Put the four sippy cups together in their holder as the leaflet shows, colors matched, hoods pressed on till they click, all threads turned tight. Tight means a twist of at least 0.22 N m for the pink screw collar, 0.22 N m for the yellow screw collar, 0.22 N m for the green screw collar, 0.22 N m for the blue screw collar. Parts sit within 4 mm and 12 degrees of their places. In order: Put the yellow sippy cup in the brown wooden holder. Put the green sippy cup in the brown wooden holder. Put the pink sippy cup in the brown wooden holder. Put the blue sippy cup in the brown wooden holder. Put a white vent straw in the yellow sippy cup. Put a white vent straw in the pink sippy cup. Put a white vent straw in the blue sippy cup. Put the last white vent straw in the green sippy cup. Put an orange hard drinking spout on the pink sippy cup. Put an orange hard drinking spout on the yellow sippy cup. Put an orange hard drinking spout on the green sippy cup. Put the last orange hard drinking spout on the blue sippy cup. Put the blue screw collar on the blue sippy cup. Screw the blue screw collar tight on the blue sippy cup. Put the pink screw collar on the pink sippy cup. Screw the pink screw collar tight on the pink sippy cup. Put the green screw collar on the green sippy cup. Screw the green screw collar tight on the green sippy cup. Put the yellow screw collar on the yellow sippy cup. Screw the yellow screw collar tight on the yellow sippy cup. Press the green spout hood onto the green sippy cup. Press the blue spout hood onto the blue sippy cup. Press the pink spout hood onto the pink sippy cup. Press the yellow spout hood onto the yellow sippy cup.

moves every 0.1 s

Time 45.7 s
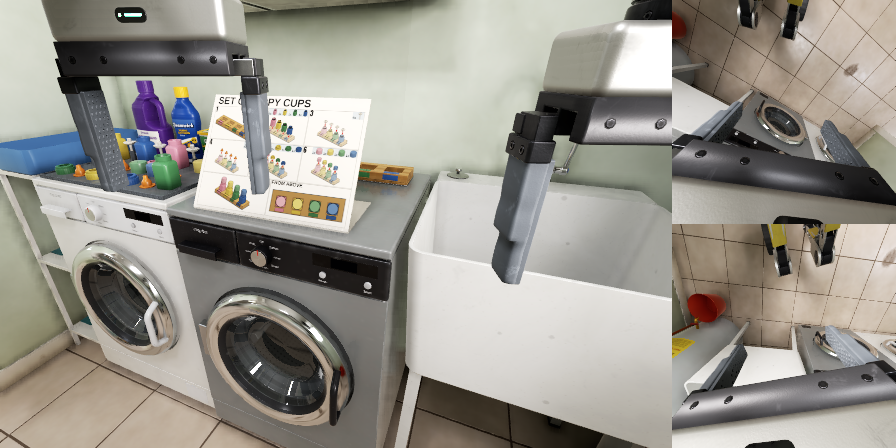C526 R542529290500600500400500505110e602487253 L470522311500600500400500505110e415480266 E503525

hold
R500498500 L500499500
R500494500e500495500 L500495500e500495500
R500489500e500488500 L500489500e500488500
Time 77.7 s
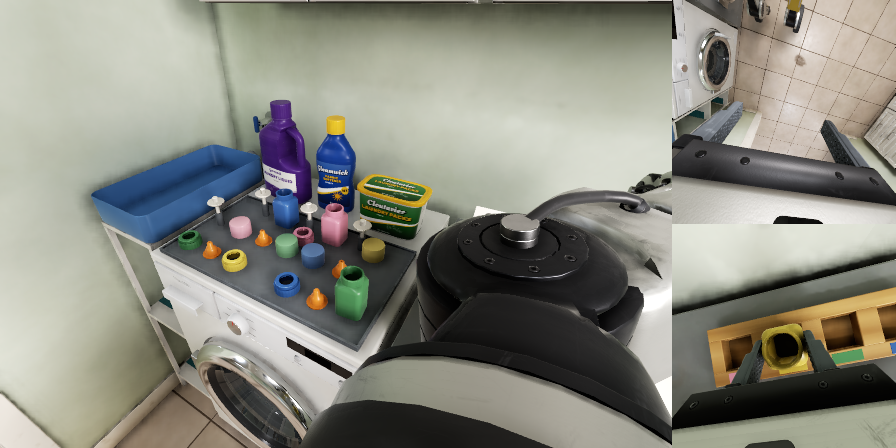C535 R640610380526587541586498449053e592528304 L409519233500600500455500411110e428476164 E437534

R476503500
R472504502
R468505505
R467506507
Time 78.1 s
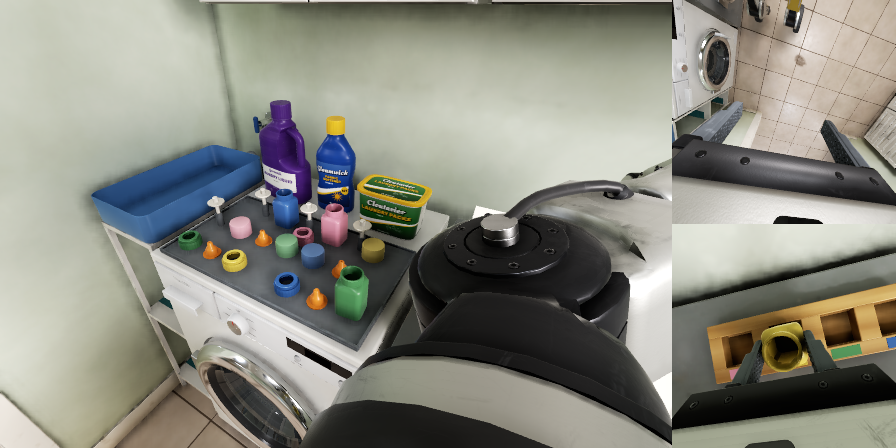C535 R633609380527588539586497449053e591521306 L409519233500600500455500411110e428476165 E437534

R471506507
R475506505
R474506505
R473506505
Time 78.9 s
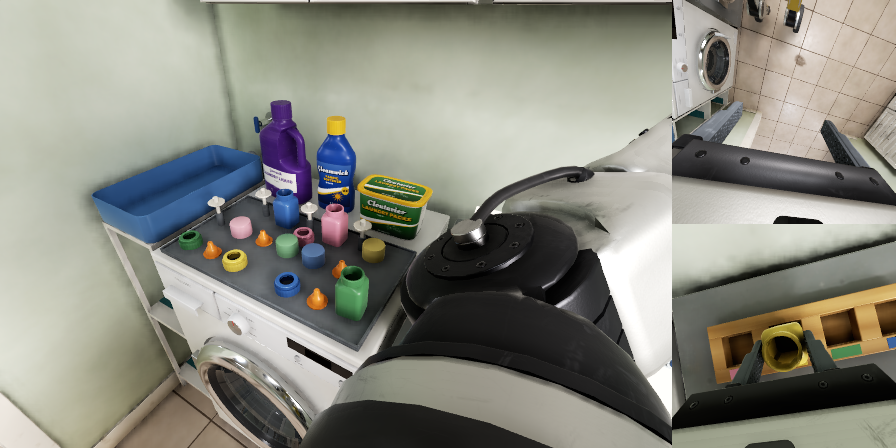C535 R621609382527588540586497449053e585511312 L409519233500600500455500411110e428476165 E437534

R472506505
R473506505
R473506505
R473505505
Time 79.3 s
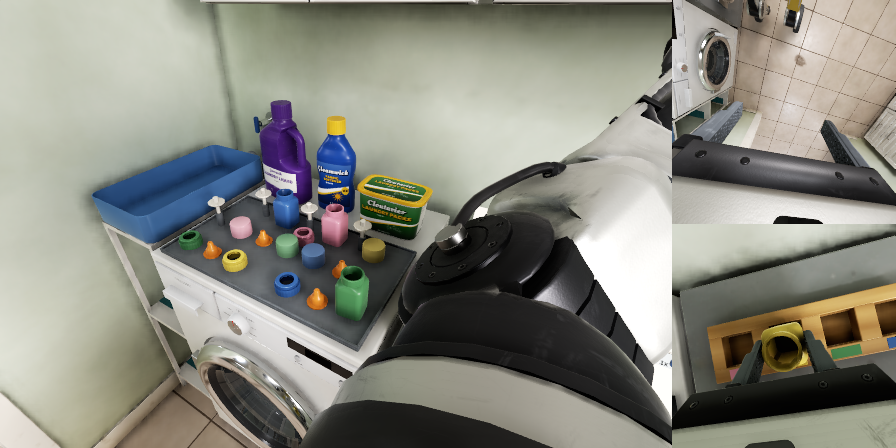C535 R613609383527588539586497449053e580507317 L409519233500600500455500411110e428476165 E437534

R472505506
R473505505500500504500
R473505505
R474505505
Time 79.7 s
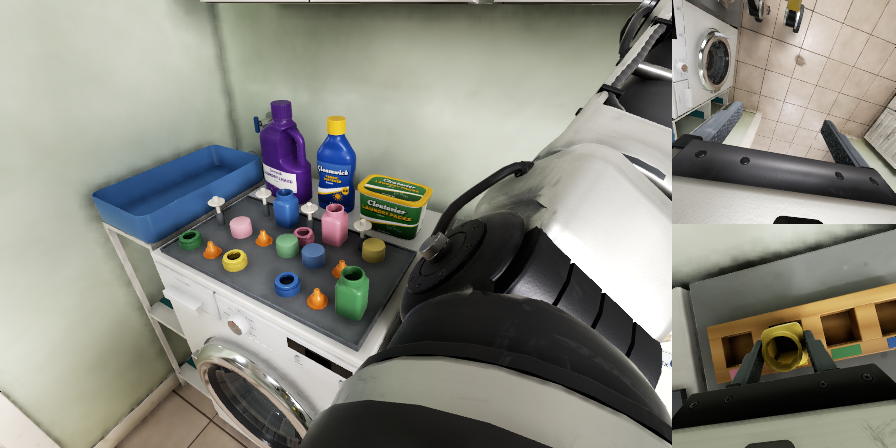C535 R606609384527588539586497449053e574503322 L409519233500600500455500411110e428476165 E437534

R474505504
R474505504
R474505504
R473505504
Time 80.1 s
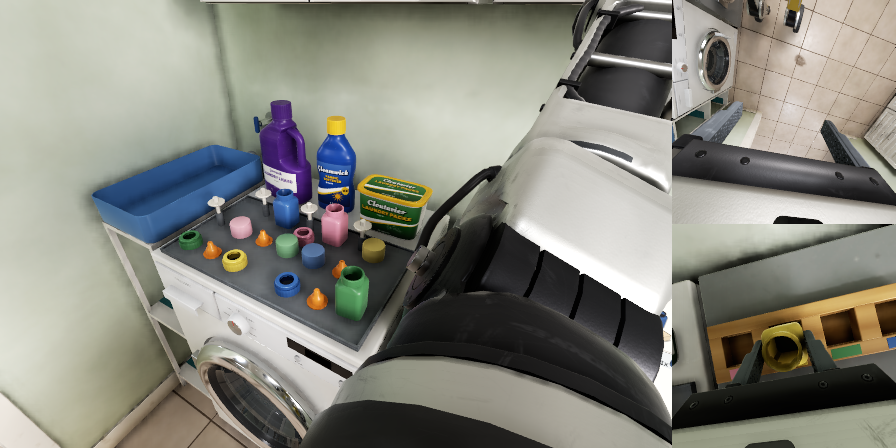C535 R600609385527588539586497449053e566501328 L409519233500600500455500411110e428476165 E437534

R474505504
R479505503500499504500
R484505503
R491505502501497504500
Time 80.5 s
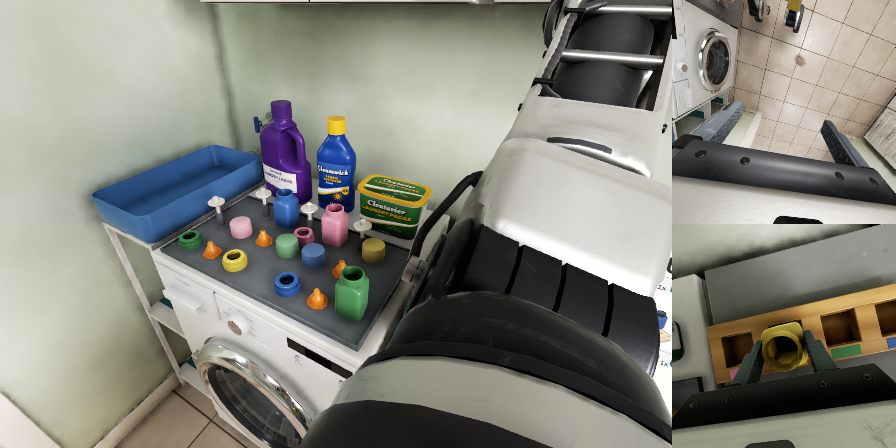C535 R596609385526588539586496449053e560500331 L409519233500600500455500411110e428476165 E437534

R494505501501496504500
R494505501
hold
hold
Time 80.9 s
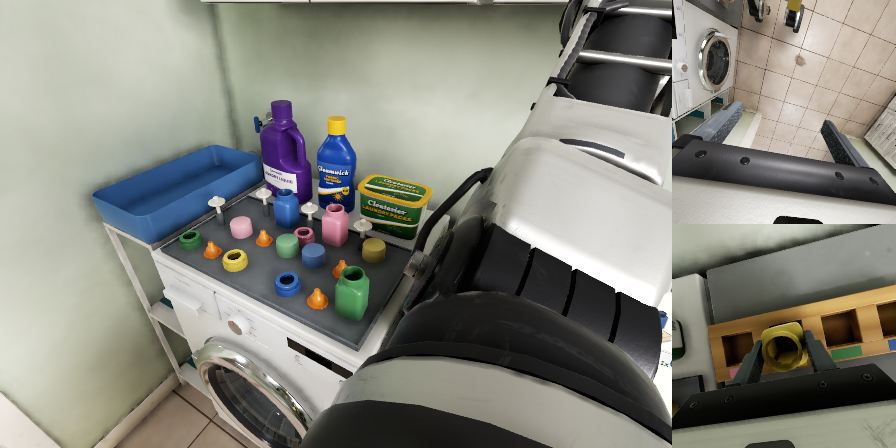C535 R596609385525588540587498450053e563500329 L409519233500600500455500411110e428476165 E437534

R500500501500500500500
hold
hold
hold
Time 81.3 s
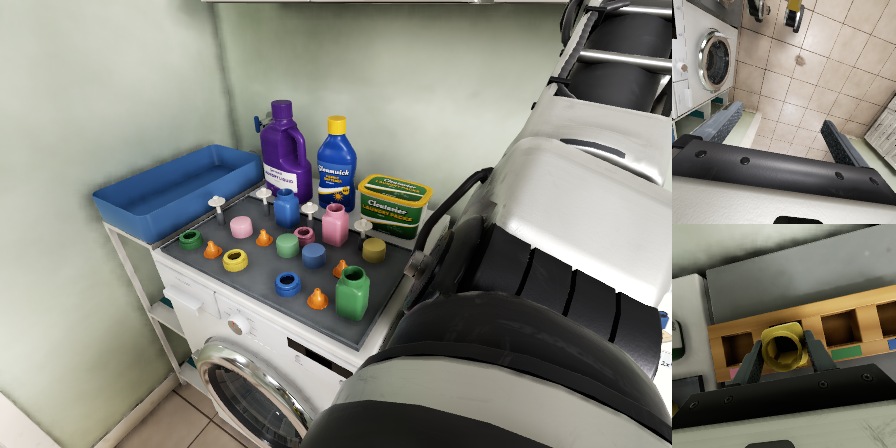C535 R597609385525589539587498450053e564500329 L409519233500600500455500411110e428476165 E437534

R499501501500500500520
hold
R500500500
hold
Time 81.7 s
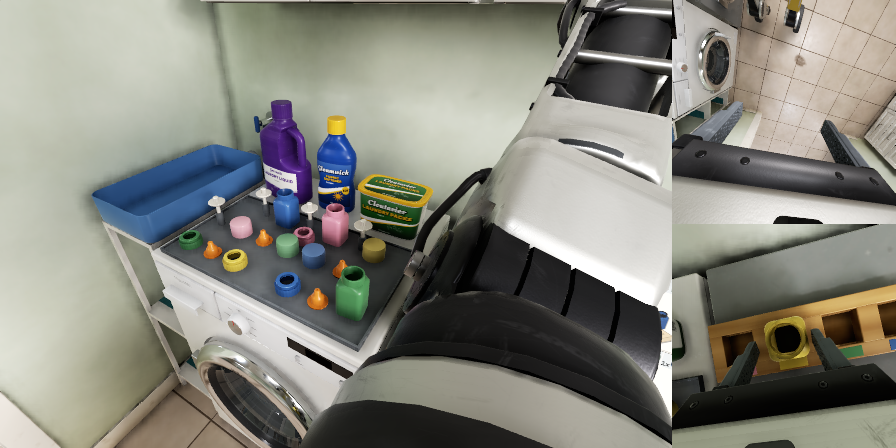C535 R596609385525589539587498450073e563500329 L409519233500600500455500411110e429476164 E437534

hold
hold
R499493500501498503500
R498485499501497504500
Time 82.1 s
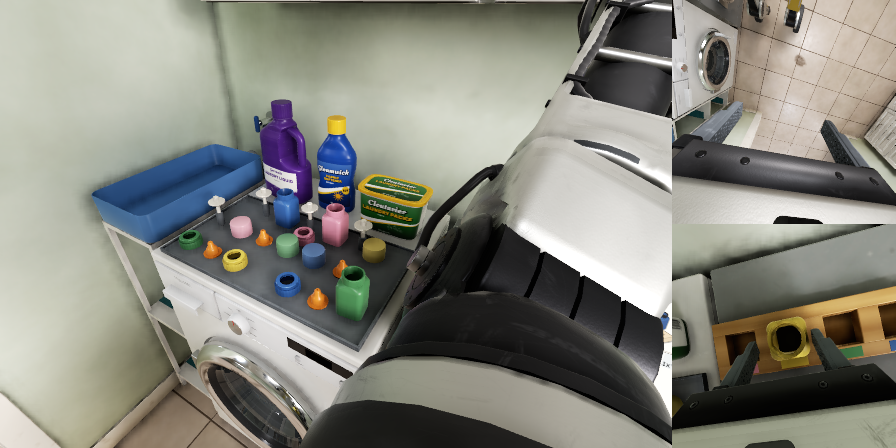C535 R596608385523589540587499451073e566499326 L409519233500600500455500411110e429476164 E437534

R498481497
R494475497499500501500
R485471499498500502500e499480483
R469479498496499503500e490481492
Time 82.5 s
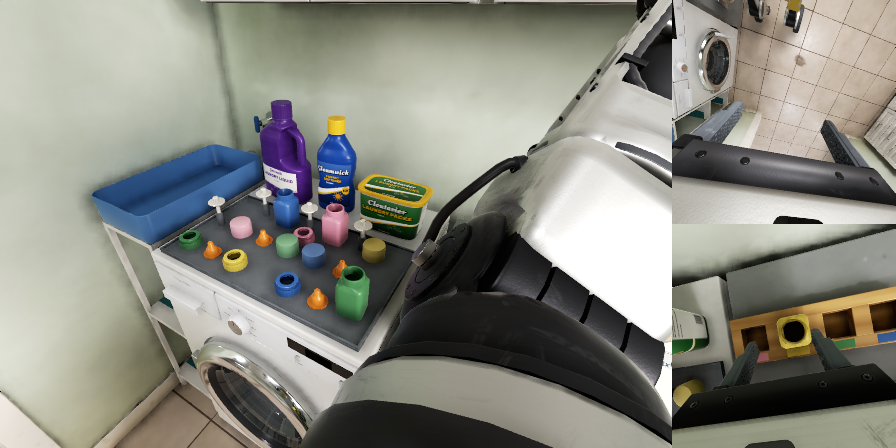C535 R591596384519590539588502452073e570493318 L409519233500600500455500411110e428476165 E437534

R453491496494498503500e482485503
R445499496493498504500e480489508
R443501496493498504497
R443502494492498505500
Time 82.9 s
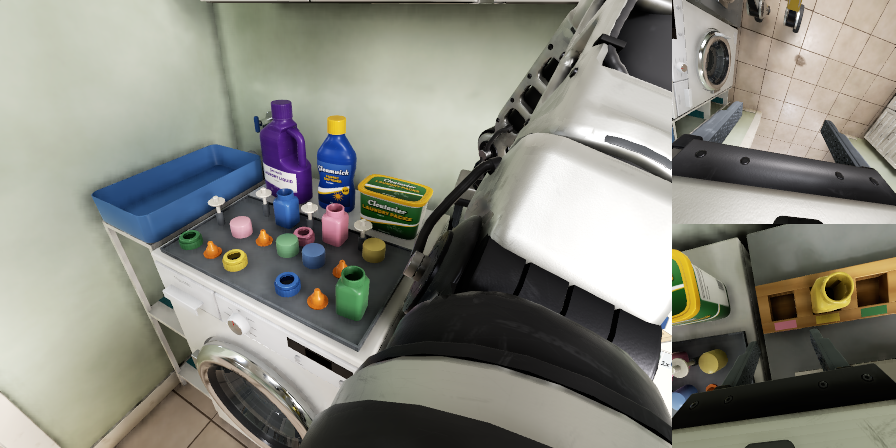C535 R571595382514594532589502455070e561487320 L409519233500600500455500411110e429476164 E437534

R444502492492497505500
R445501489492497504500
R445501485492498504496
R447501480492498504500
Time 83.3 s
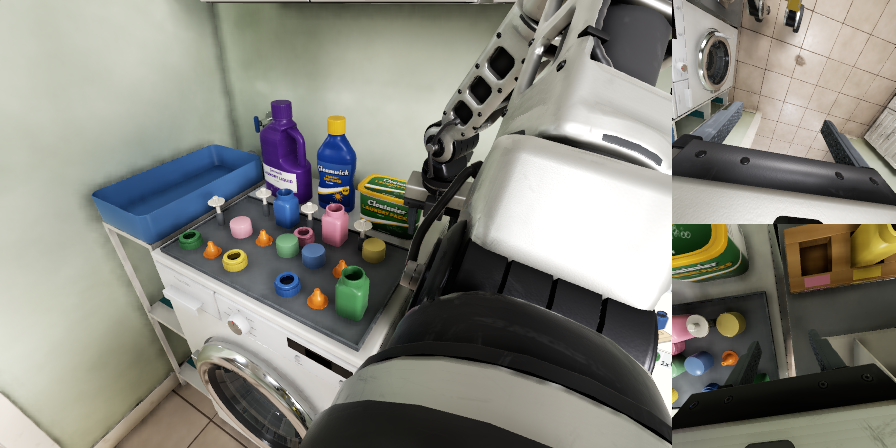C535 R544596376507598519591502458066e554485324 L409519233500600500455500411110e429476164 E437534

R449501475492498504500
R450501473492498504500e491497503
R450501472493498504500
R452501472493498504500
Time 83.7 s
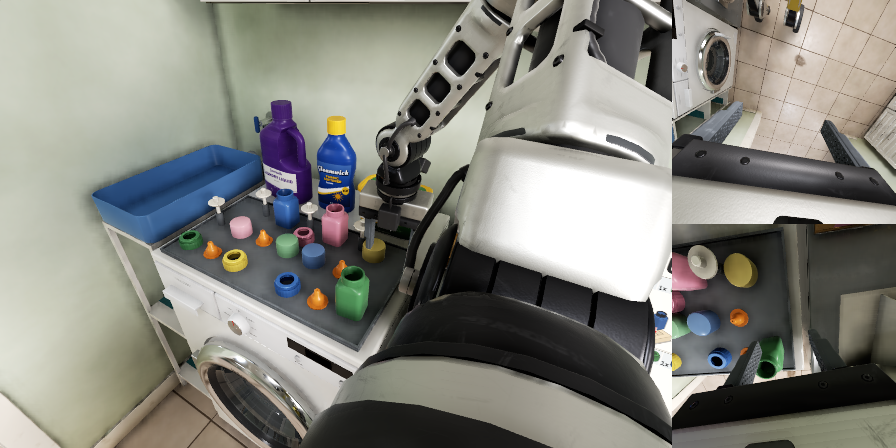C535 R523596365501600508592502460066e548483325 L409519233500600500455500411110e428476164 E437534

R455501473492498504500
R466501480494498503500
R478500487496499502500
R488500494
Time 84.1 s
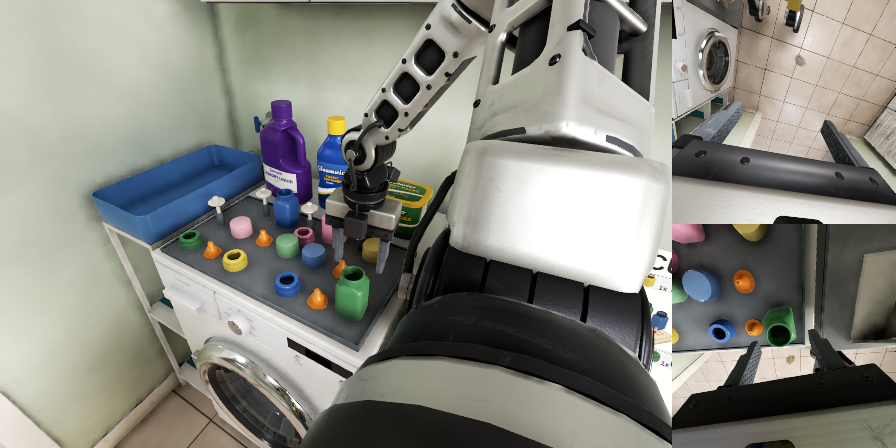C535 R510596357498600501592502462066e543484328 L409519233500600500455500411110e429476164 E437534

R495500497499500501500
R499500499
hold
hold
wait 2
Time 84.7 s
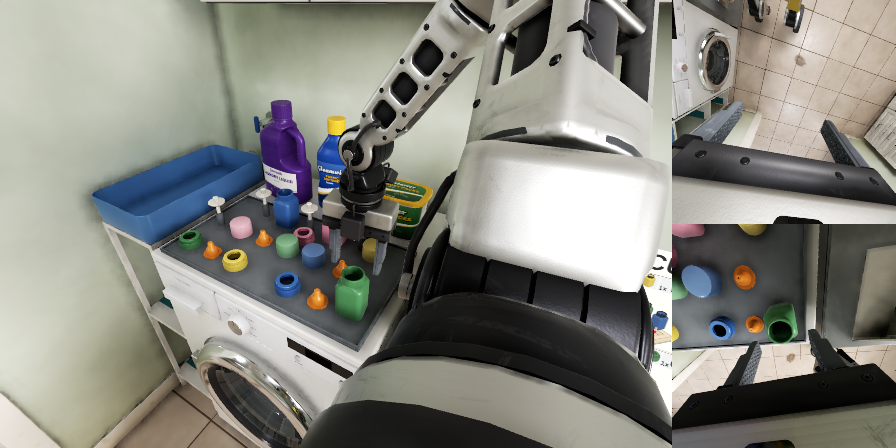C535 R509596357497600500592503462066e543484328 L409519233500600500455500411110e428476164 E437534

R498508503499501499500
R497517504499502498500
R498526503
R499531501
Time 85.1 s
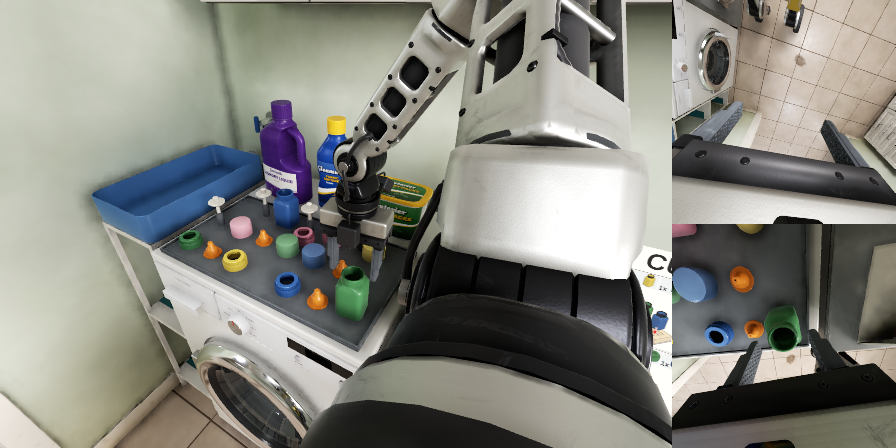C535 R508603358499600499592500460066e540488333 L409519233500600500455500411110e429476164 E437534

R500529500
R500523500
R500512500
R500504500
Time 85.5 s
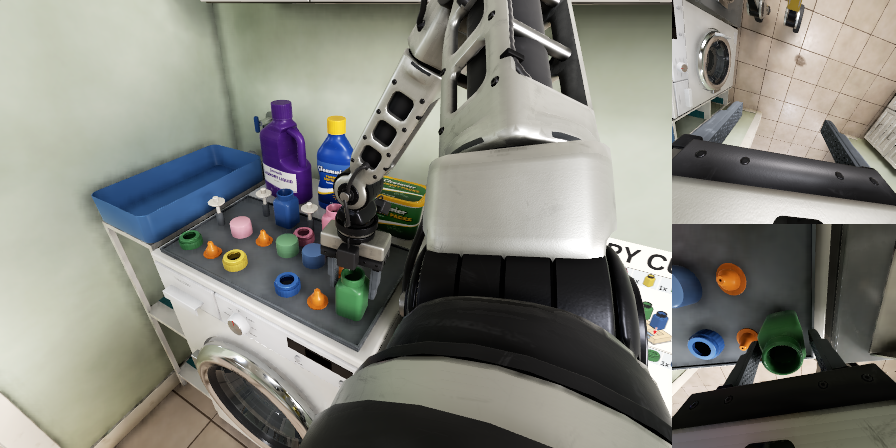C535 R508613358499600499592500460066e535494338 L409519233500600500455500411110e429476164 E437534

hold
hold
R500500500500500500473
hold
hold
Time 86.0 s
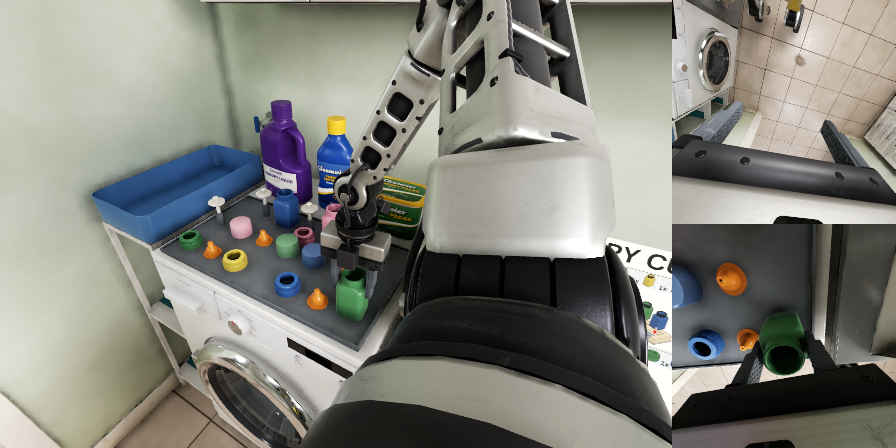C535 R508613358499600499592501460053e535494338 L409519233500600500455500411110e429476164 E437534

hold
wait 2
R503488502500500499500
R508477505
R520474512501501499500
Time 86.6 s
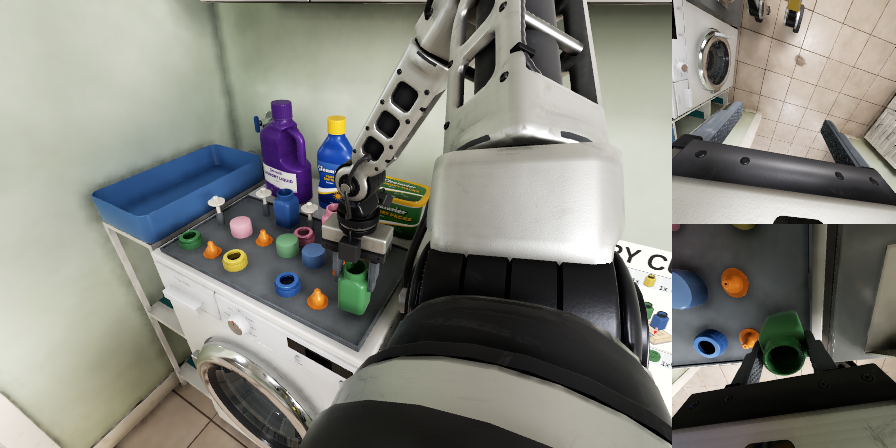C535 R509609358500600500592500460053e538491335 L409519233500600500455500411110e429476164 E437534

R534479518
R542483523500501500500
R545486524499502500500
R547487524
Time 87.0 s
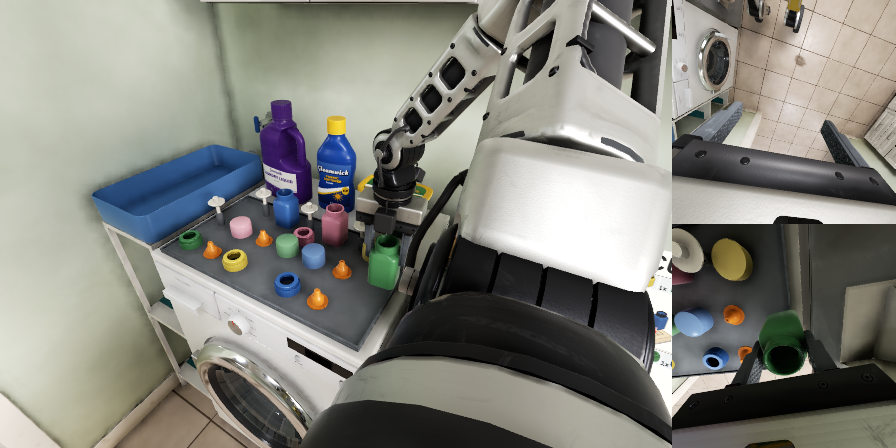C535 R526600368500600500591500458053e551489329 L409519233500600500455500411110e428476164 E437534

R547487523500501499500
R548487520501502499500
R550486516
R552486510500502500500
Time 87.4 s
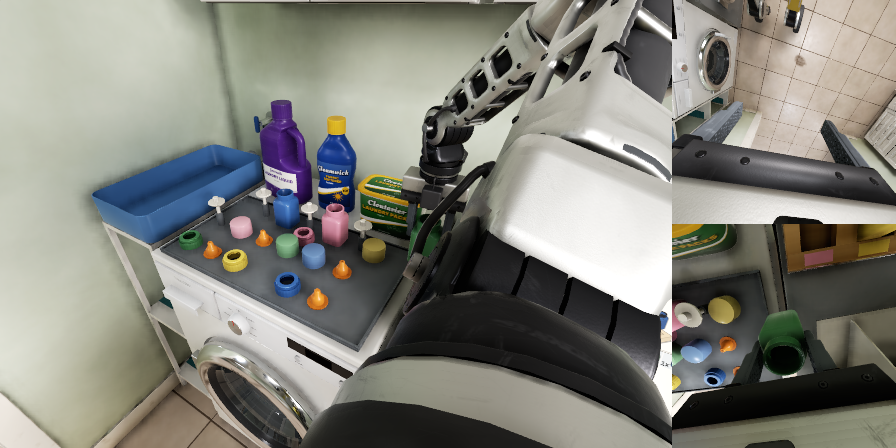C535 R544595375500600500590500456053e561491324 L409519233500600500455500411110e428476164 E437534

R552486505
R552487500500502499500
R552487496
R552487493500502500500
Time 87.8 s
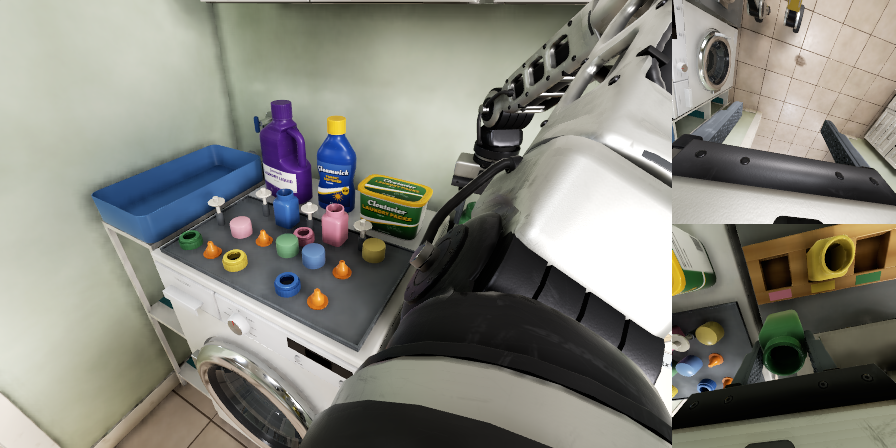C535 R569589377500600500589500454053e568492318 L409519233500600500455500411110e428476164 E437534

R552488492e519506483
R552490492500502499500e518508486
R552494492500502499500
R552502492
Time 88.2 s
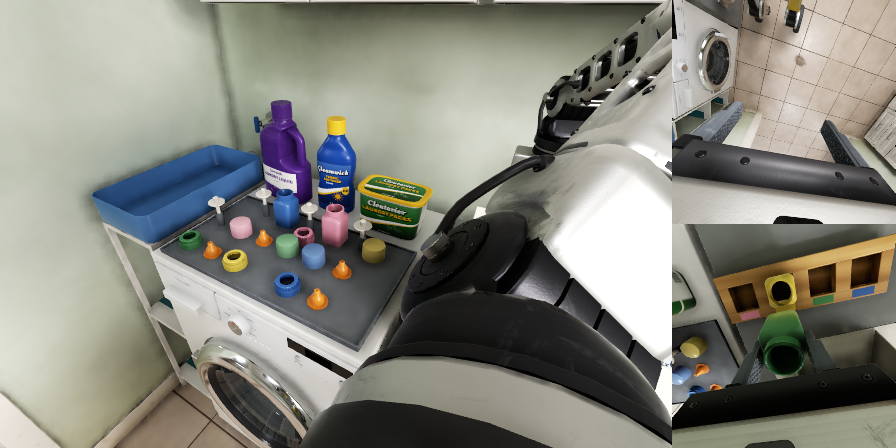C535 R589585374500600500588500452053e576495312 L409519233500600500455500411110e428476164 E437534

R548512492500501500500
R536528494
R524539497500501499500
R513535499
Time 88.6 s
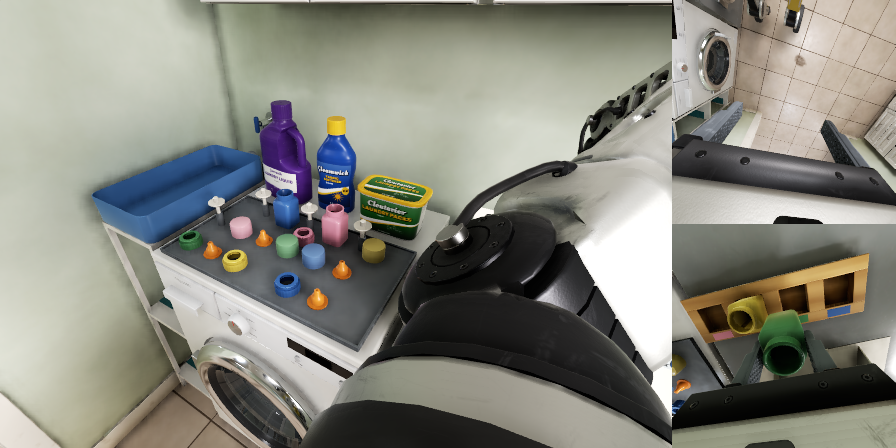C535 R608595371500600500587500450053e582506313 L409519233500600500455500411110e428476164 E437534

R507524499
R503512499
R501505500
hold
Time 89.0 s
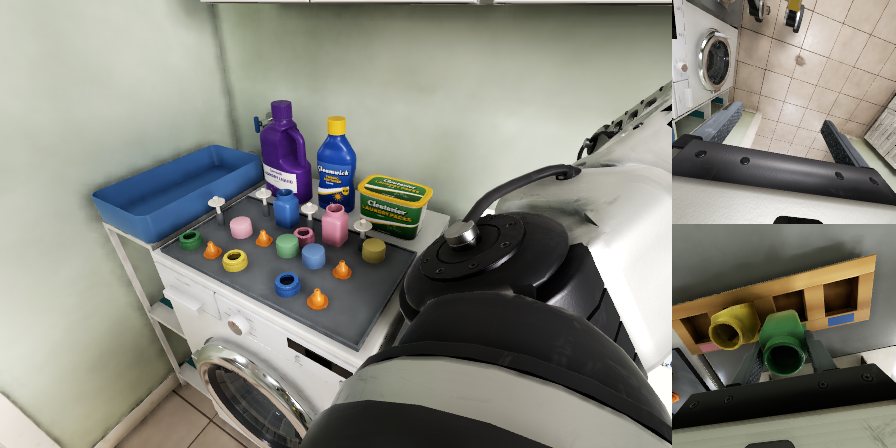C535 R610602370500600500587500450053e583510315 L409519233500600500455500411110e428476164 E437534

R500501500
hold
R500500500
hold
hold
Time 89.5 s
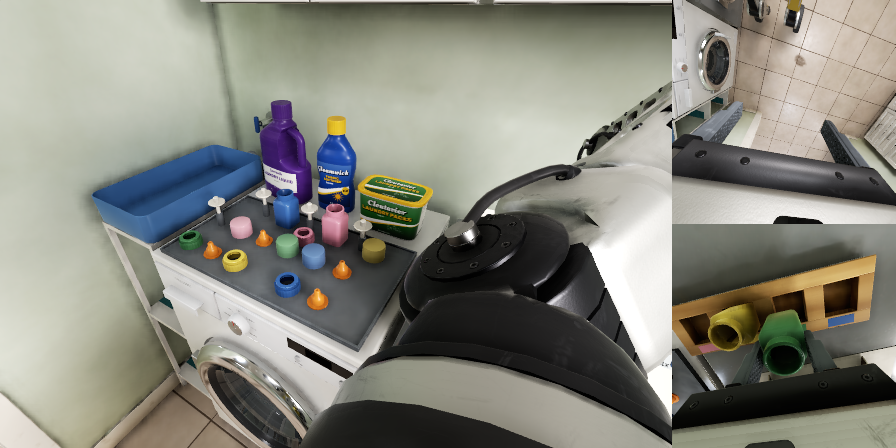C535 R610602370501600500587499450053e583510315 L409519233500600500455500411110e428476164 E437534

R507501503
R513501506501500501500
R515502508
R513502507500501500500
